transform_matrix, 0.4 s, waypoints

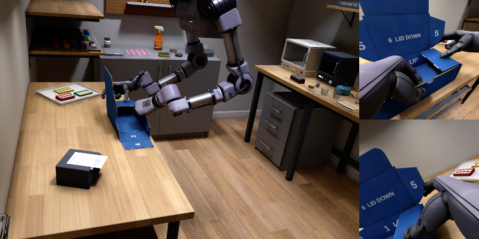R 376 -93 909, 41 81 -42, 91 -39 12, 92, tips 16 -3 124, 26 104 125, 5 103 125, -11 40 66, -27 38 60. L 277 45 875, -8 -54 -83, -98 18 -2, 0, tips 17 -41 122, 21 -54 123, 5 -52 121, -12 -42 56, -28 -40 51. Base. Camera 652 1407 1485, -36 -84 -40, -93 34 11
right matrix: 0.067 0.912 0.405 0.376 0.431 -0.393 0.812 -0.093 0.900 0.120 -0.419 0.909; gripper: 0.092; thumb: 0.016 -0.003 0.124; index: 0.026 0.104 0.125; middle: 0.005 0.103 0.125; ring: -0.011 0.040 0.066; little: -0.027 0.038 0.060
left matrix: -0.160 -0.984 -0.079 0.277 -0.820 0.177 -0.545 0.045 0.550 -0.023 -0.835 0.875; gripper: 0.000; thumb: 0.017 -0.041 0.122; index: 0.021 -0.054 0.123; middle: 0.005 -0.052 0.121; ring: -0.012 -0.042 0.056; little: -0.028 -0.040 0.051
base: 0.000 0.000 0.000

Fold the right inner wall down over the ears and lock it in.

right matrix: 0.022 0.893 0.449 0.377 0.437 -0.412 0.799 -0.091 0.899 0.179 -0.400 0.901; thumb: 0.014 -0.005 0.124; index: 0.026 0.103 0.126
left matrix: -0.156 -0.984 -0.081 0.275 -0.818 0.174 -0.549 0.045 0.554 -0.019 -0.832 0.868; thumb: 0.019 -0.063 0.112; index: 0.020 -0.045 0.119; middle: 0.005 -0.046 0.118; ring: -0.011 -0.041 0.057; little: -0.027 -0.039 0.052
